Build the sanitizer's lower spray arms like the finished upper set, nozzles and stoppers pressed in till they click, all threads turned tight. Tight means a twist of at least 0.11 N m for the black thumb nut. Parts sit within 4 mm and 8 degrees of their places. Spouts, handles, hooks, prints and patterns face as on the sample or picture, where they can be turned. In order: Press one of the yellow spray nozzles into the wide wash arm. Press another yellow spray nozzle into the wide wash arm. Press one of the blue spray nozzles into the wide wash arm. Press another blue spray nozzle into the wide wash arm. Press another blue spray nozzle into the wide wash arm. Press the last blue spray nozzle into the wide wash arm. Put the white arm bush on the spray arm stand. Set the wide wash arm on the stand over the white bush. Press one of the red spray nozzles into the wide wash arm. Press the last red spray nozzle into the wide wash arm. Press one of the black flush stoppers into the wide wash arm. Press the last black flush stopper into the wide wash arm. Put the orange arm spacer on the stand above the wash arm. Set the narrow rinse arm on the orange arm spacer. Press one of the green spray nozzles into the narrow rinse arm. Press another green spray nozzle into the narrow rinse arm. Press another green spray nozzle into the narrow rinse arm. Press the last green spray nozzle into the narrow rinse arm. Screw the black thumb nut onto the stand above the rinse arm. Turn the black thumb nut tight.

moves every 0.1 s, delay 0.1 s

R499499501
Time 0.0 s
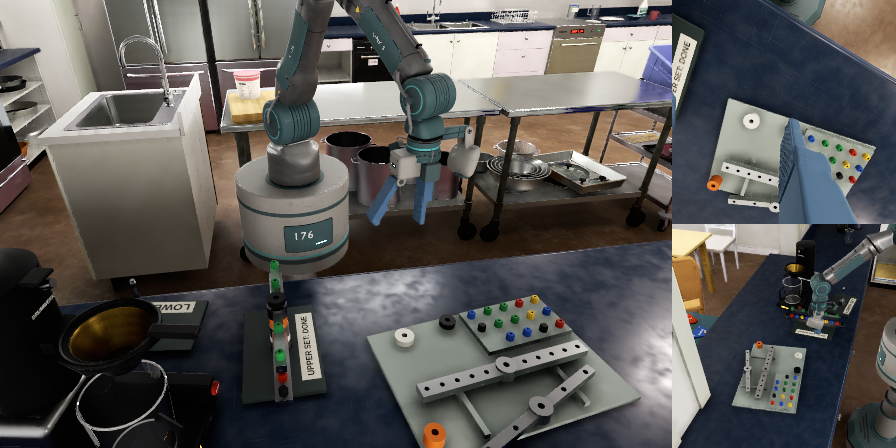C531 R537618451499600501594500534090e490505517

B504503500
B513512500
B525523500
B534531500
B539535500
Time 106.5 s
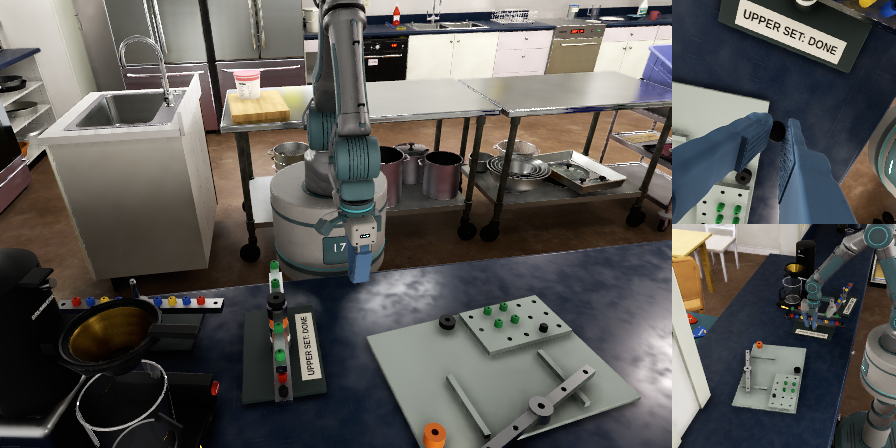C531 R503638433501600501479499598013e498505495

R440480503500502502500
R439482503500502501500
R438487503500503501500
R437493503
R437498503500502502500
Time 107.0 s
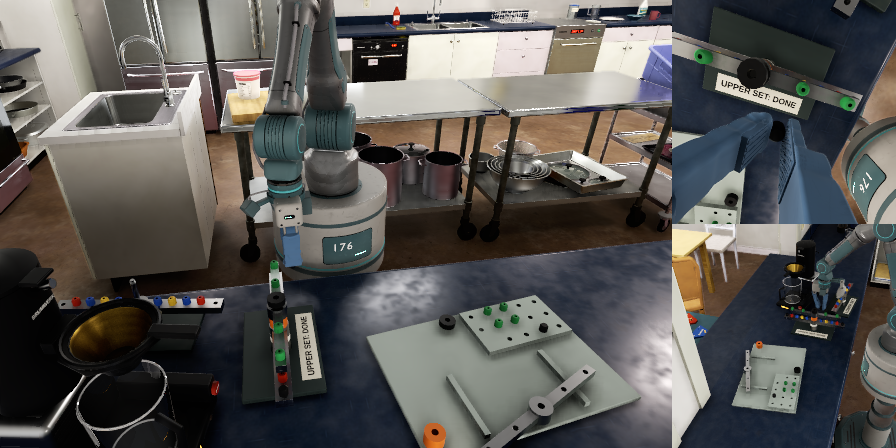C531 R470630434502600501483500599013e486502502

R436499503500502502500
R436501503500503501500
R436504504
R437506504500502502500
R437507503500502502500
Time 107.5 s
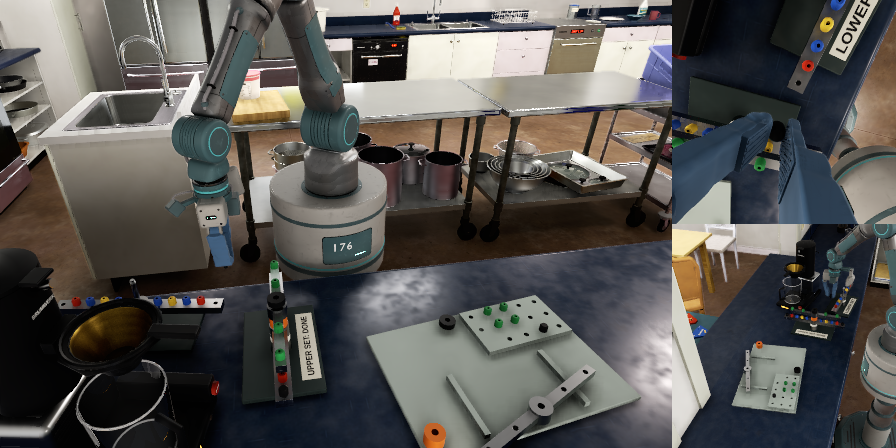C531 R437631436502600501487500599013e472505499

R437508503500502502500
R436508503500503501500
R437508504500503501500
R437508504500502501500
R437508503500502501500
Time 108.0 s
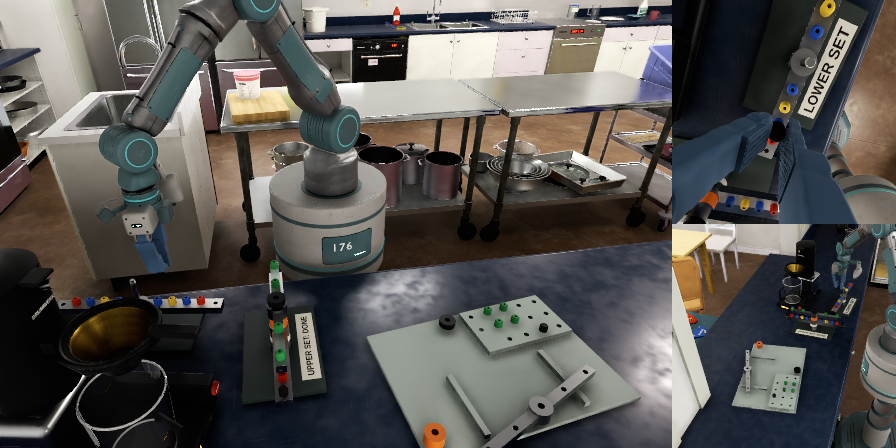C531 R403635437502600501492499600013e455513494

R437509503500502501500
R437511503500502502500
R438514504500502502500
R442515504500503501500
R447515503
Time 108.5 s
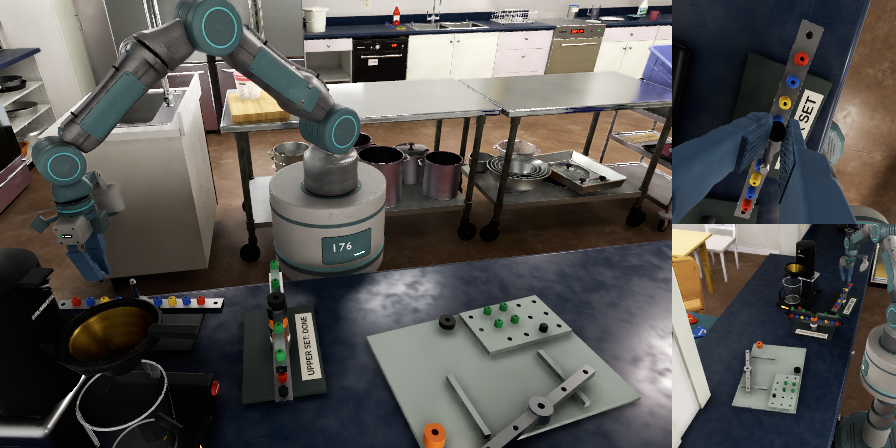C531 R370641438501600501496499600013e435528490

R454513502499502501500
R461511502
R470510502
R480509502500501501500
R489507502
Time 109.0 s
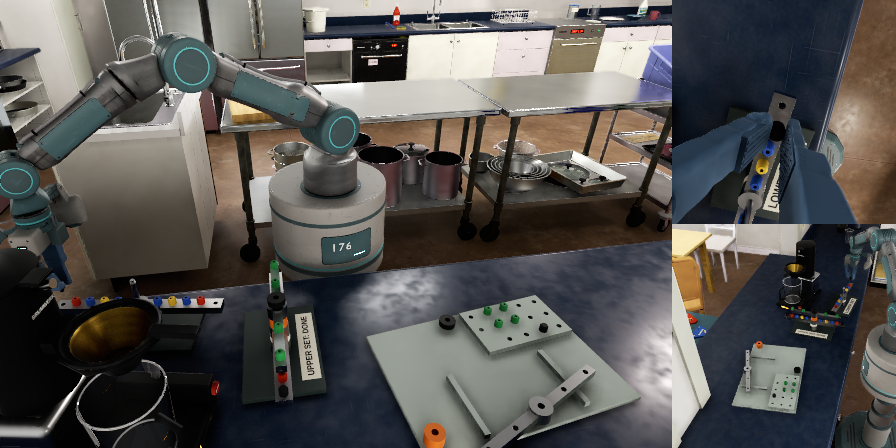C531 R349648439501600501498499600013e421545488

R496503501
hold
R501498501
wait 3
R502498502
hold
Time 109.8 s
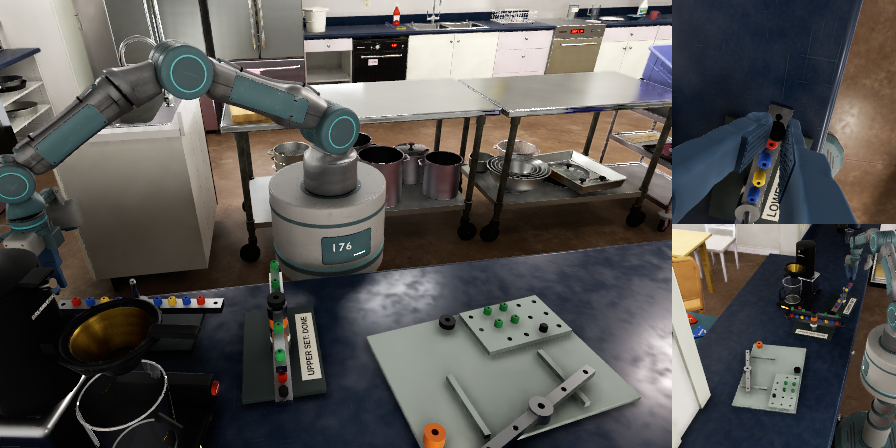C531 R347650439501600501499499600013e419548488

hold
hold
R501507502
R501515502499501500500
R501517502
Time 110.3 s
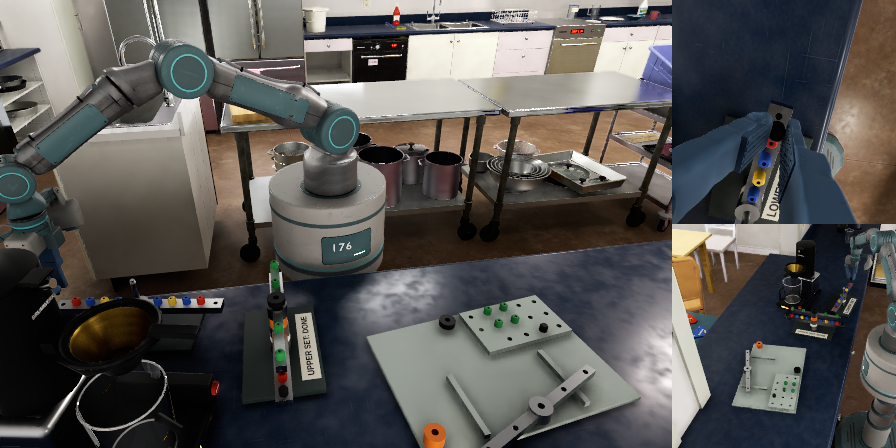C531 R347650439501600501499499600013e419548488

R501513502
R501511502
R501509502
R501509502
R501510502
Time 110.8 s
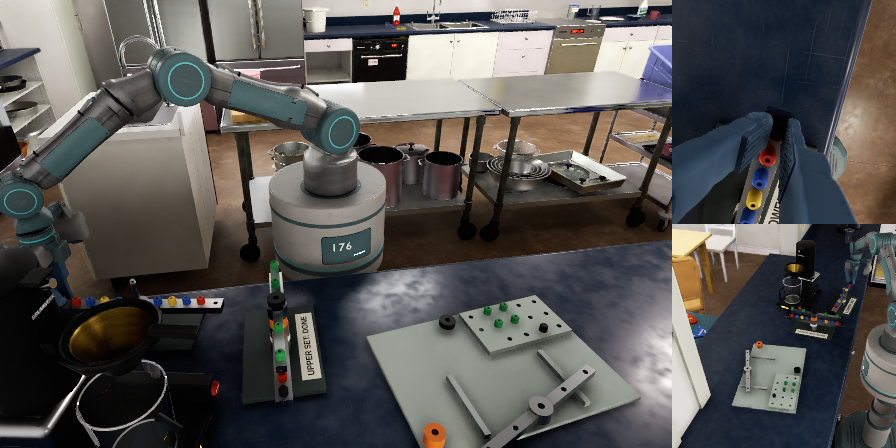C531 R347659440501600500500500600013e417551487

R501511502
R502514502
R502518502
R502521502
R502522502
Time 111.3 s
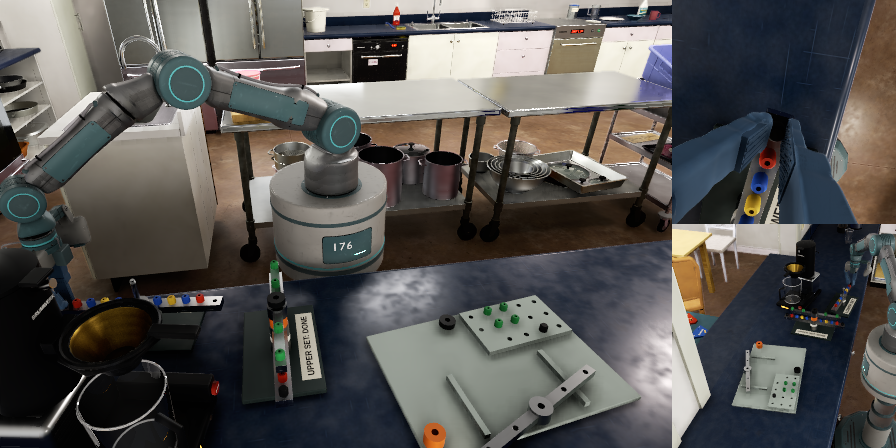C531 R347661440500600500500500600013e416553487

R503519502
R502507501
R502494500
R501492499
hold
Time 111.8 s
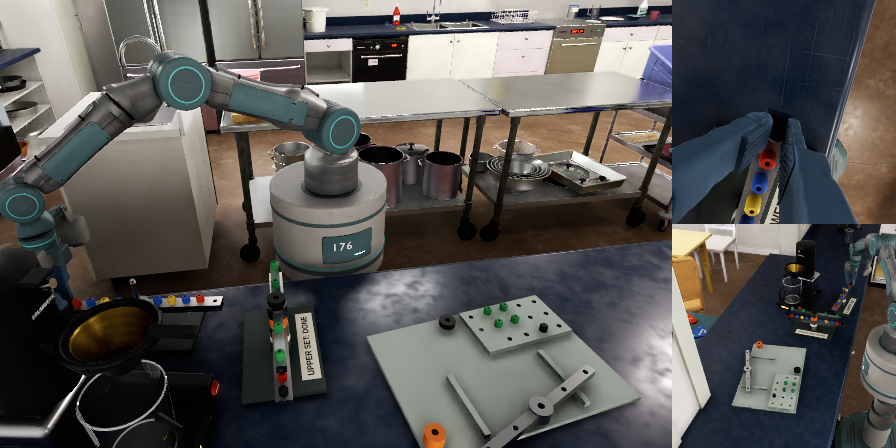C531 R347660439501600501500499600013e417553486

hold
hold
hold
hold
R501498501500500500510
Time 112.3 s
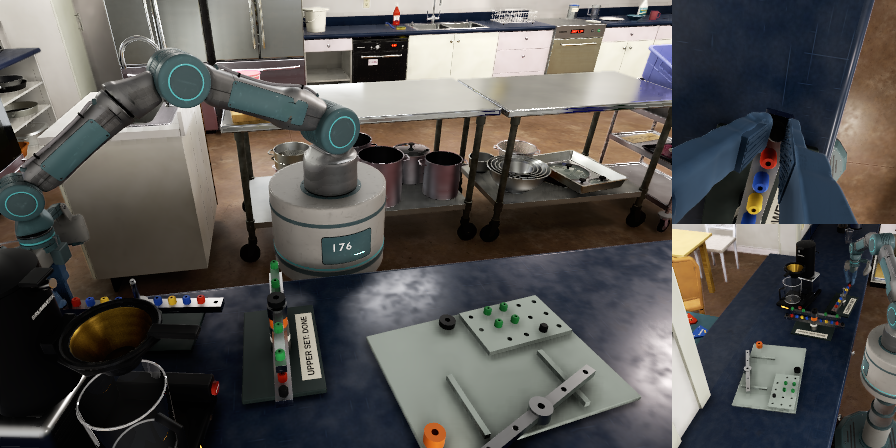C531 R347659439500600500500500600013e417552487

R501498501500501500509
hold
R501499502
R501498502
R501492502
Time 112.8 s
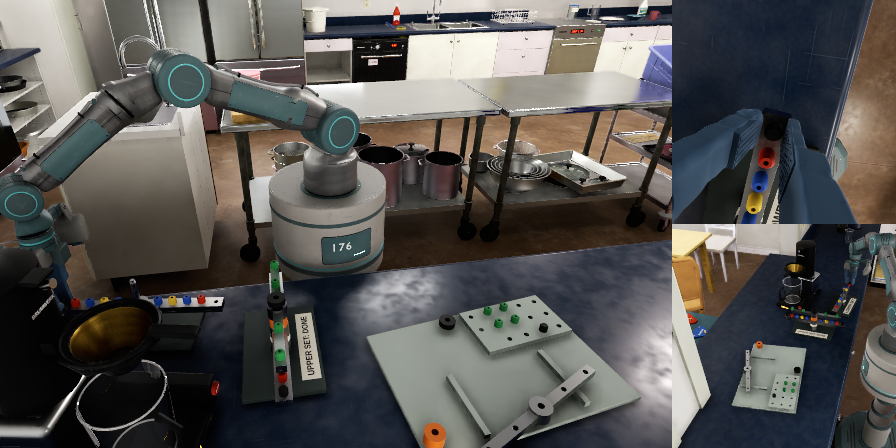C531 R347659439500600501501499600022e417552487

R503485502
R514477502500499500500
R528472501
R544473500500498500500
R555476499
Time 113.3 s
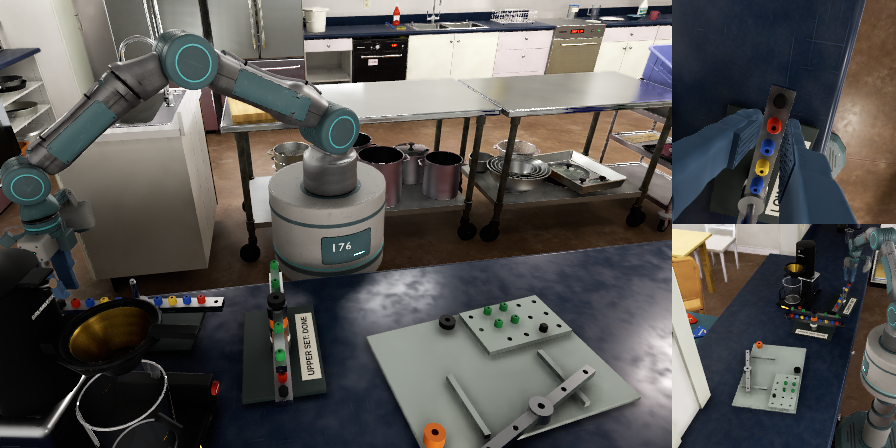C531 R355649439500600500500500600022e422543488

R561479499500498499500
R563480499500498499500
R563484499500498499500
R564487499500498499500
R565490499500498499500
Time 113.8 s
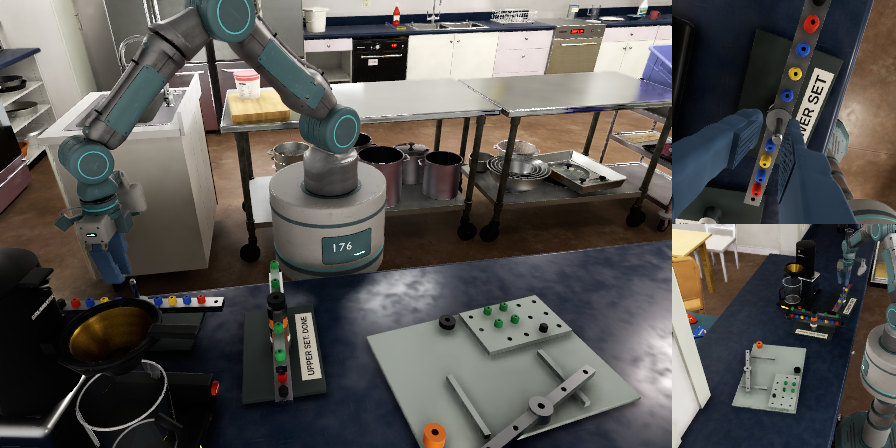C531 R387640438499600500496500600022e442522491

R565490499500498499500
R564491499500497499500
R564491499
R565490498500498499500
R565490498501498499500
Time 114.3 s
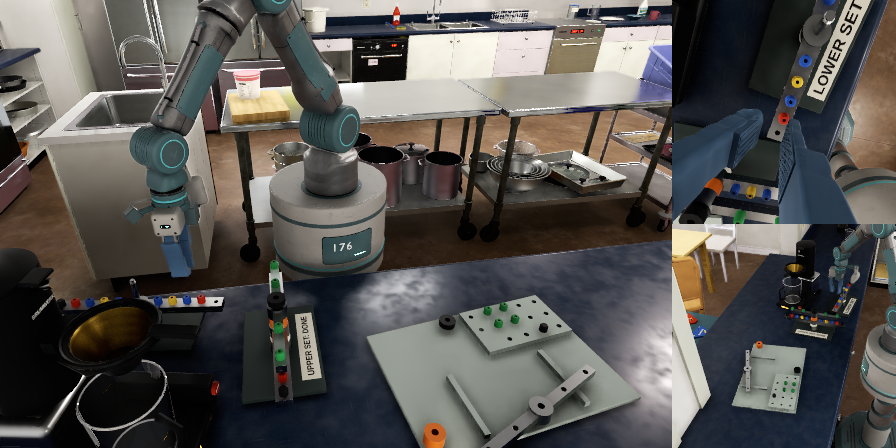C531 R422635437499600500492500600022e461510495

R565492498500498499500
R565493498500497499500
R565495499
R565498499500498499500
R565499498500498499500
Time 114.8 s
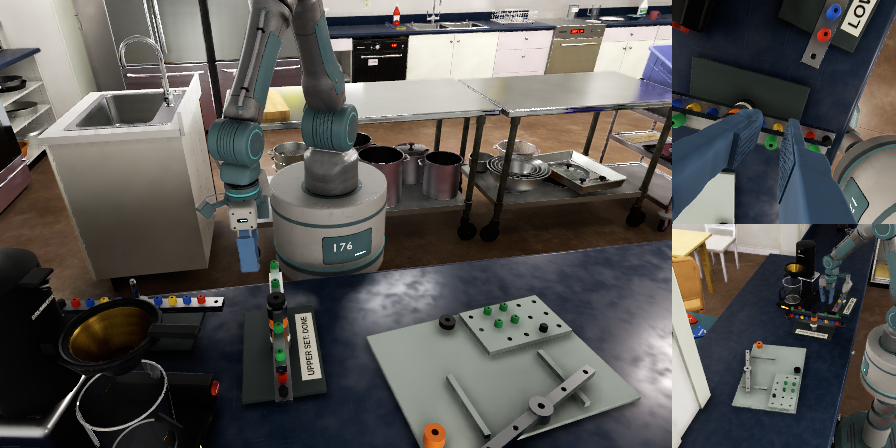C531 R456632436499600501488499599022e478503500

R565499497500497499500
R566502498
R566506498500498498500
R565511498500498498500
R564514498500498499500
